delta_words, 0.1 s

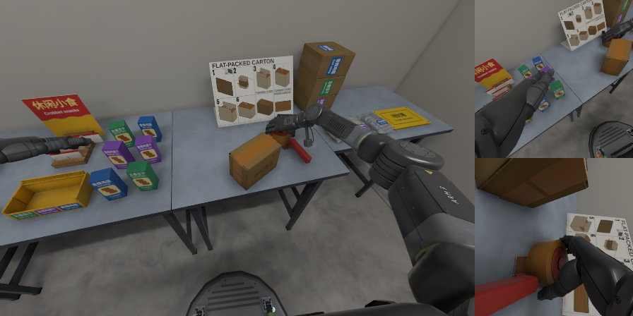R 209 536 628, 11 86 49, -98 1 21, 96, tips 16 -9 123, 21 114 118, 4 109 125, -13 106 122, -29 104 103. L -352 300 203, 36 93 -8, 4 -10 -99, 30, tips 55 -104 74, 27 -143 97, 4 -154 102, -18 -145 97, -40 -123 85. Base. Head -6 46. Camera 1373, 0 75 66, 100 -1 0

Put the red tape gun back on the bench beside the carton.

R right 1 up 1 tipaway 0t501502500i499501499m500501499r500502499l500502500 L right 0 close 1t501500500i500500500m500500500r500500500l500500500 B500500500
